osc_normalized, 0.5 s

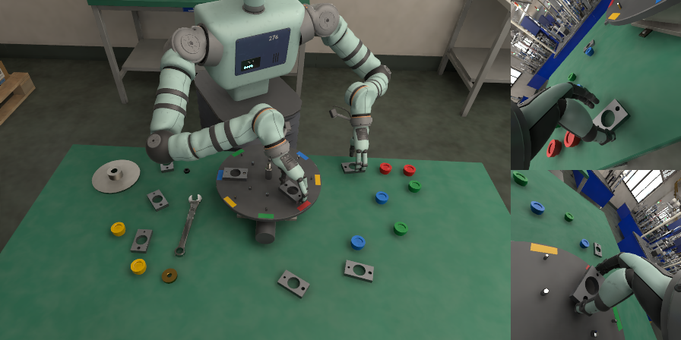R 522 -121 110, 1 0 -100, 97 24 1, 63, tips 12 3 105, 18 79 107, 4 78 105. L 450 158 35, 0 0 -100, -94 34 0, 55, tips 13 -5 105, 18 -73 106, 4 -73 105. Base. Camera 1055 -495 822, -64 32 -70, 45 89 -1

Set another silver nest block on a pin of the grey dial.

[0.000, -0.001, -0.073, 0.000, 0.000, 0.000, -0.19, 0.000, 0.000, 0.000, 0.000, 0.000, 0.000, 0.000, 0.000, 0.000, 0.000, 0.000, 0.000, 0.000, 0.000, 0.000, -0.38, 0.000, 0.000, 0.000, 0.000, 0.000, 0.000, 0.000, 0.000, 0.000, 0.000, 0.000, 0.000]
